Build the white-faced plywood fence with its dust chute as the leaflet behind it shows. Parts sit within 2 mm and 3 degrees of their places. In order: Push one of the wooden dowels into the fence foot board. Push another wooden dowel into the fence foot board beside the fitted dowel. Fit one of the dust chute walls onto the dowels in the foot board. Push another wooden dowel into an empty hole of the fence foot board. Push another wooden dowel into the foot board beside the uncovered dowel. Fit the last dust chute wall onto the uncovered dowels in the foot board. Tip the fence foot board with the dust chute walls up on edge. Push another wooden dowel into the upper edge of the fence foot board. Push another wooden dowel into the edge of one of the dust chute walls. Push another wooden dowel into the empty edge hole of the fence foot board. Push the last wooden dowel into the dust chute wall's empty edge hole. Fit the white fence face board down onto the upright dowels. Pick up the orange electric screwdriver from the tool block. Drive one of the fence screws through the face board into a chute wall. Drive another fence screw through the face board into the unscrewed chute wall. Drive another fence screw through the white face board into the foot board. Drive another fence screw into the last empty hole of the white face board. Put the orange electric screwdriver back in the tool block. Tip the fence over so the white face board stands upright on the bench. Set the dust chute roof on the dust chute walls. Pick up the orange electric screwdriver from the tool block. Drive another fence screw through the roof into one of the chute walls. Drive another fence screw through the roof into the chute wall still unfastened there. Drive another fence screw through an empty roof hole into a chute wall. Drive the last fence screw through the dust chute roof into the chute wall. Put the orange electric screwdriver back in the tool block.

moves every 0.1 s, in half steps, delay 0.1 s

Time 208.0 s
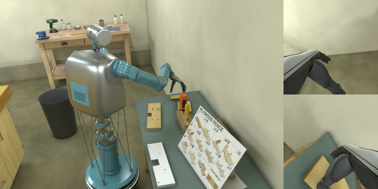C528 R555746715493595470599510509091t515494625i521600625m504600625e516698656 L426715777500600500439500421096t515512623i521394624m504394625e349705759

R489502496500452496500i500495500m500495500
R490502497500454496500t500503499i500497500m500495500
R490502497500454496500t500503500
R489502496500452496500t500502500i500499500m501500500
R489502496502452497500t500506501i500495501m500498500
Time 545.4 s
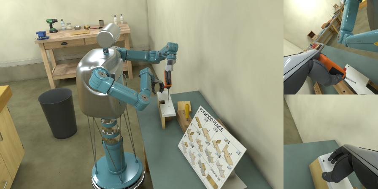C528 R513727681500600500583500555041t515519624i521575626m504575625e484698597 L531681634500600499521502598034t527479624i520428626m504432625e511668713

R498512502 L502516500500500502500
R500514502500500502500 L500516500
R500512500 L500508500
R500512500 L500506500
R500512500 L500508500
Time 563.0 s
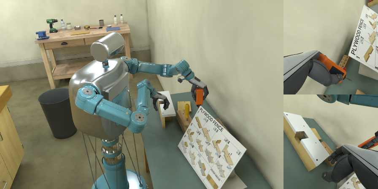C528 R514716603499600500595500532041t515519624i521575625m504574625e479687525 L575694591502600499403502525034t529479624i520428626m504433625e531676662

L553514532499452498500
L553514532499452498500
L553514532500452500500e504488474
L554514531502452499500e505486470
L555514533501452497500e505486465
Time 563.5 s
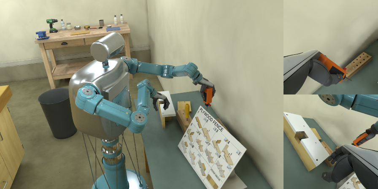C528 R514716603499600500595500532041t515519624i521575625m504574625e479687525 L590698600502600499402502480034t529479624i520428626m504433625e532675656

L553516534499452498500
L554514531500452500500
L554514531500452500500
L549518529499456498500
L542522523499462498500
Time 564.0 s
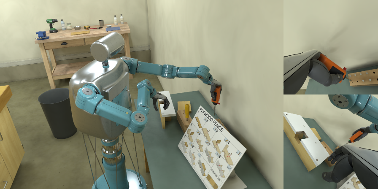C528 R514716603499600500595500532041t515519624i521575625m504574625e479687525 L605703609502600501420502440034t529479624i520428626m504433625e532670644

L526526515501476497500
L509526505
L503522501
L502514499
L499506498
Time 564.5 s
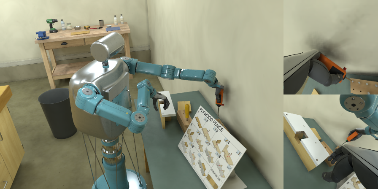C528 R514716603499600500595500532041t515519624i521575625m504574625e479687525 L611710613503600501433503426034t529479624i520428626m504433625e531667634

hold
hold
hold
hold
L498500501
L498502501
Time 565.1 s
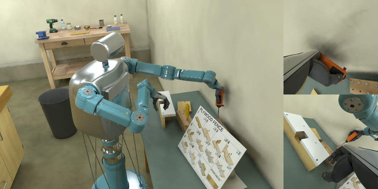C528 R514716603499600500595500532041t515519624i521575625m504574625e479687525 L611711612503600501433503426034t529479624i520428626m504433625e531667634

L498502501
hold
L498498501
hold
hold
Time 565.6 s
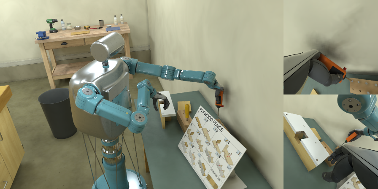C528 R514716603499600500595500532041t515519624i521575625m504574625e479687525 L610711613503600501433503426034t529479624i520428626m504433625e531668635

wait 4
L501496502
hold
hold
hold
L500500500
L500502500
L500502500
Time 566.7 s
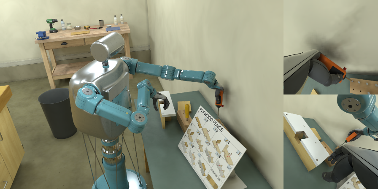C528 R514716603499600500595500532041t515519624i521575625m504574625e479687525 L610712613503600501433503426034t529479624i520428626m504433625e531668635

L500502500
L499502498
L499504498
L500504500
L500506500
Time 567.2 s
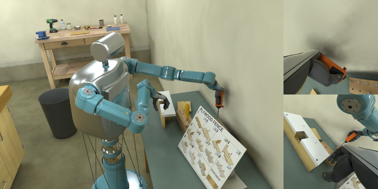C528 R514716603499600500595500532041t515519624i521575625m504574625e479687525 L610713613503600501433503426034t529479624i520428626m504433625e531669635

hold
hold
hold
hold
L500502500
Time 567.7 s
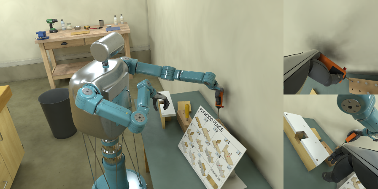C528 R514716603499600500595500532041t515519624i521575625m504574625e479687525 L610713613503600501433503426034t529479624i519428626m504433625e531669635

L500498500
L500496500
Lt500477494m501508497
hold
hold
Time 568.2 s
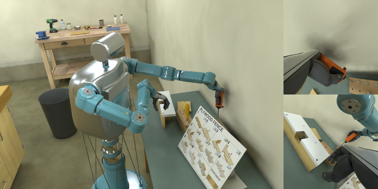C528 R514716603499600500595500532041t515519624i521575625m504574625e479687525 L610713613503600501433503426034t529479624i519428626m504433625e531669635

L500486500
L500476500
L500462500
L500454500
L500446500
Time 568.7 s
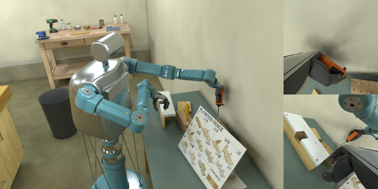C528 R514716603499600500595500532041t515519624i521575625m504574625e479687525 L611708613503600501433503426034t529479624i520428626m504433625e531667635

L498444501500502500500
L493450503500512500500
L487458505500524500500
L482466510500534500500e509514572
L476470510500542500500e505514580
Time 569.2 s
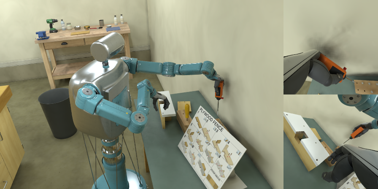C528 R514716603499600500595500532041t515519624i521575625m504574625e479687525 L609695614503600501424503435034t529479624i520428626m504433625e533664641

L474472511501546502500
L474472511499546503500
L476472510498546501500
L478474509500542500500
L485484506500526500500
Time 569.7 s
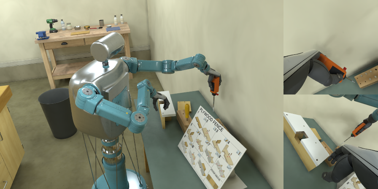C528 R514716603499600500595500532041t515519624i521575625m504574625e479687525 L602688616503600500405503470034t529479624i520428626m504433625e533668660

hold
hold
hold
L500496500
B501498505
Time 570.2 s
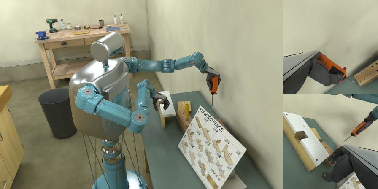C528 R514716603499600500595500532041t515519624i521575625m504574625e479687525 L601687617503600500403503478034t529479624i520428626m504433625e532668664

B503492518
B507483536
B511476550
B512473557
B512473557
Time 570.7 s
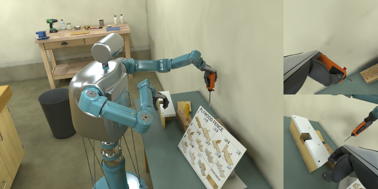C528 R513716606499600500590500543041t515519624i521575625m504574625e487687524 L598687630503600500406503466034t529479624i520428626m504433625e526668667

B511476550
B508483536
B503492518
hold
hold
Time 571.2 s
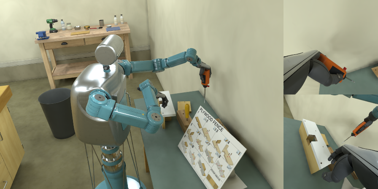C528 R513716608499600500583500555041t515519624i521575625m504574625e499687523 L594687643503600500412503453034t529479624i520428626m504433625e515668671

hold
hold
hold
hold
E504500
E523503
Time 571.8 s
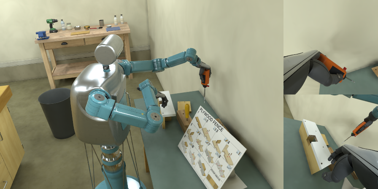C528 R512716608499600500584500555041t515519624i521575625m504574625e499687523 L594687643503600500412503453034t529479624i520428626m504433625e515668671

E554507
E587511
E608513
E612513
E597512
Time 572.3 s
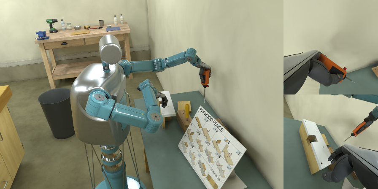C528 R513716608499600500584500555041t515519624i521575625m504574625e499687523 L594687643503600500412503453034t529479624i520428626m504433625e515668671

E566508
hold
hold
hold
hold
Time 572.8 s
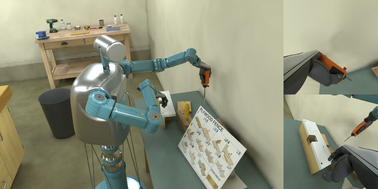C528 R513716608499600500584500555041t515519624i521575625m504574625e499687523 L594687643503600500412503453034t529479624i520428626m504433625e515668671

hold
hold
hold
Le501508494
Le501524482
Le502534473
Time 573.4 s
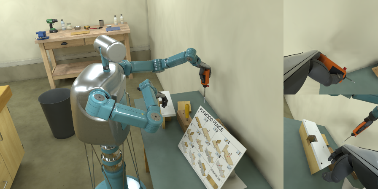C528 R513716608499600500584500555041t515519624i521575625m504574625e499687523 L594687643503600500412503453034t529479624i520428626m504433625e515669671

Le504534470
Le502532469
Le501526470
hold
hold
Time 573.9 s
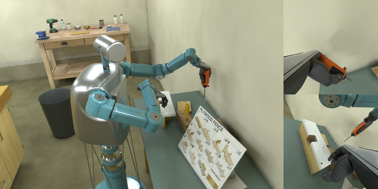C528 R513716608499600500584500555041t515519624i521575625m504574625e499687523 L594687643503600500412503453034t529479624i520428626m504433625e516677663

hold
L496496526507510492500
L490494552513522482500
L469490568515532479500
L446484568517538480500
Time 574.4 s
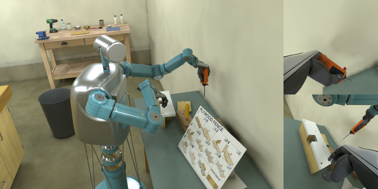C528 R513716608499600500584500555041t515519624i521575625m504574625e499687523 L592687650511599506408513463034t529479624i520428626m504433625e513680669

L426480565516540484500
L414480563516542489500
L409482562513544494500
L408482561512544500500
L408482557509540505500
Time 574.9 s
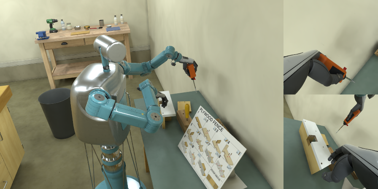C528 R513716608499600500584500555041t515519624i521575625m504574625e499687523 L572682668527596512404526503034t529479624i520428626m504433625e490684696

L409484551507538509500e396464566
L410484546504538509500e415490538
L411486545503538511500e439524513
L406488544502540513500
L401488541501542517500
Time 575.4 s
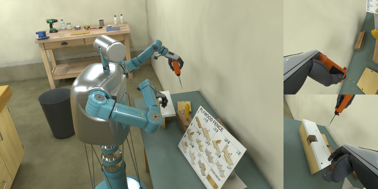C528 R512716608499600500584500555041t515519624i521575625m504574625e499687523 L548679680524597508410520538034t529479624i520428626m504433625e466680710

L399488537498542522500
L402490532497544524500e478498506
L410492523496544523500e468480514
L416494515495544525500e465468519
L438506510495532520500e471478513
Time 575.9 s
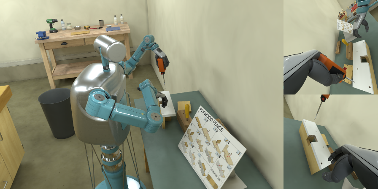C528 R513716608499600500584500555041t515519624i521575625m504574625e499687523 L523676688509600500430506571034t529479624i520428626m504433625e459684710

L469520505497516512500e473492507
L487524502498506508500e477500503
L495518501e483500501
L497510501e487498502
hold
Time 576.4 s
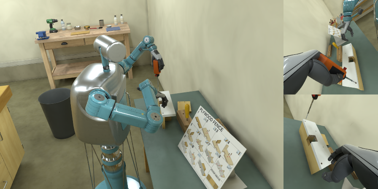C528 R513716608499600500584500555041t515519624i521575625m504574625e499687523 L516681689501600498439502579034t529479624i520428626m504433625e452681712

hold
hold
hold
R505510503500484500500
R512520507500468500500
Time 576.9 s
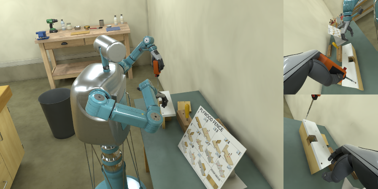C528 R512716608499600500583500556041t515519624i521575625m504574625e499687523 L516681689501600498438502579034t529479624i520428626m504433625e451681712

R515524506500460500500
R515524506501460498500
R515524506501460498500
R514524508500462500500
R514522508500466500500
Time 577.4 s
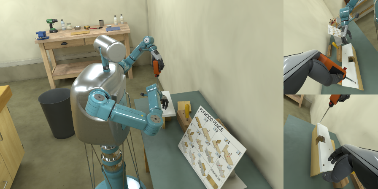C528 R516723610500600500558500582041t515519624i521575625m504574625e499687518 L516681689501600498438502579034t529479624i520428626m504433625e451681712

R510518506501470498500
R508512502501478498500
R506508501500486500500
hold
R499500502
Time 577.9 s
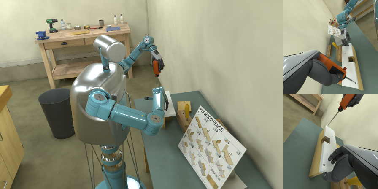C528 R519727611500600500540500592041t515519624i521575625m504574625e499687517 L516681689501600498438502579034t529479624i520428626m504433625e451681712

hold
hold
hold
R498506499502500501500 L498508499500502500500
R498512499 L498516499e487506499
R498514499 L500514500e486502501
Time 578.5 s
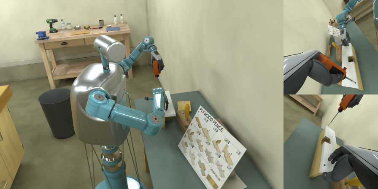C528 R518727611500600500540500592041t515519624i521575625m504574625e499687517 L516683689501600498439502579034t529479624i520428626m504433625e451682712

R500514500 L500508500501500498500e487498502
R500514500 L500506500e490498501
R500512500 L500508500
R498512499 L500512500
R499514497 L500518500
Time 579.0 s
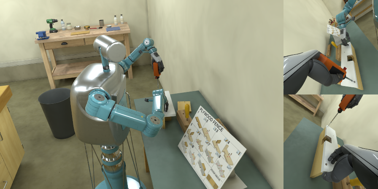C528 R519730612500600501540499592040t515519624i521574625m504574625e498689517 L516686689502600498439503579034t529479624i520428626m504433625e448682712

L500520500
Rm500501501 L500520500
L500516500
Ri499501501m501502501 L500510500
L501510503
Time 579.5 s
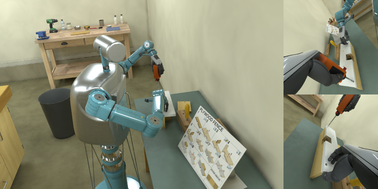C528 R519730612501600502540498592040t515519624i521574625m504573625e498689517 L516690689502600498439503579034t529479624i520428626m504433625e447685711

L501516503
Ri500501501 L500520504
L500524504
Ri500501500m500501500 L500524504t488477494i501517495m500506498
hold
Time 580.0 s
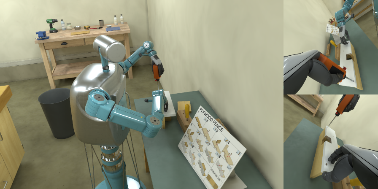C528 R518730611501600502539497592041t515519624i521574626m505575626e498689517 L516691689503600498439503579033t530479624i519428626m504433624e446686710

Ri500501500
hold
Rm499500500
Lt492475494i500518496
L501520503t494462486i500527491m500512496
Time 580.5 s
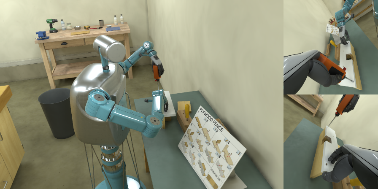C528 R518730611501600502539497592041t515519624i521574625m504575625e498689517 L515691689502600497439504579034t526479624i520428625m504432624e446686710

L501522503t496453478i500534487m501516494
Lt496452478
Ri501501501 L502522504
hold
L502522504
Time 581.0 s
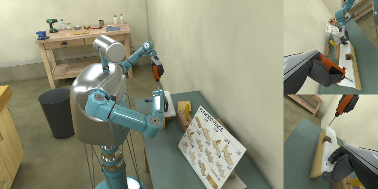C528 R518730611501600502540497592041t515519624i521574626m504575625e498689517 L515692688502600497439503579032t527478624i516429625m504433624e446686710

L501522505
Ri500501500 L501524505
hold
L502524504
hold
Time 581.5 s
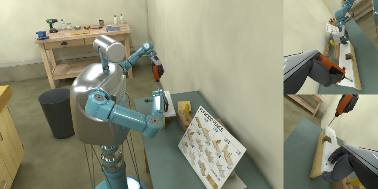C528 R518730611501600502540498592041t515519624i521575625m504575625e498689517 L515692689502600497438503579032t527478624i516429625m504433624e446687710

L502524504
L502526504
hold
L502526504
hold
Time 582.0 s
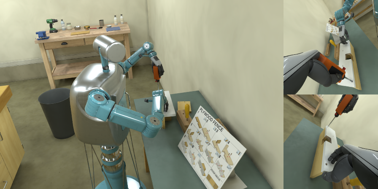C528 R518730611501600502540498592041t515519624i521575625m504575625e498689517 L515693689502600497438503579032t527478624i516429625m504433624e445687710

L502526504
L502526504
Ri501500500 L502526504
L502528504
hold
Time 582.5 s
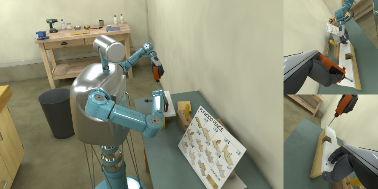C528 R518730611501600502540498592041t515519624i521575625m504575625e498689517 L515693688502600497438503579032t527478624i516429625m504433624e445687710

R500514500i500499500m501500500
L501528505
hold
Rm500499500 L502528504
L504528505
